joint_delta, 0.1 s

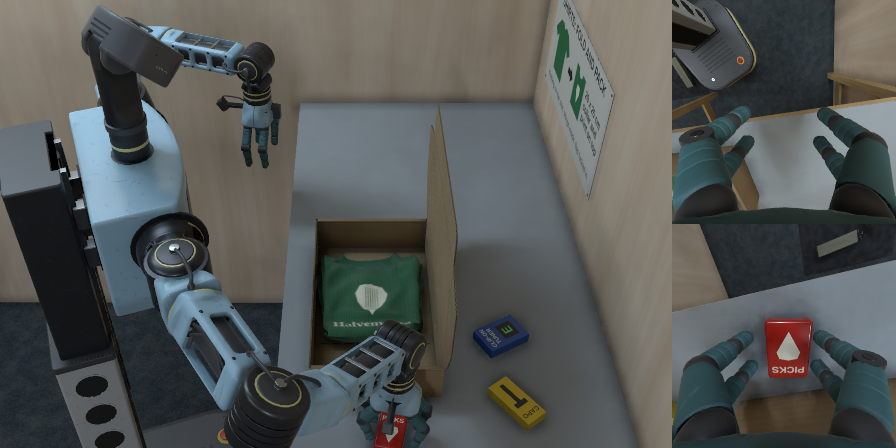R joints 91 84 -116 116 -101 68 67, 371 -370 22, 0 0 -100, -85 53 0, 62, tips 19 -39 131, 19 38 131, -19 39 131, -19 -39 131. L joints 103 91 -103 132 -90 90 101, 343 330 153, 0 0 -100, 51 86 0, 69, tips 18 42 131, 19 -42 131, -19 -43 131, -19 43 131. Torso joints 686. Base. Camera 6 -1123 1222, 25 71 -66, 94 -34 -1

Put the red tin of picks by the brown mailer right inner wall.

R495498497498495492502501t500500500i500500500m500501500r500500500 Lt500499500i500500500m500500500r500500500 B500500500
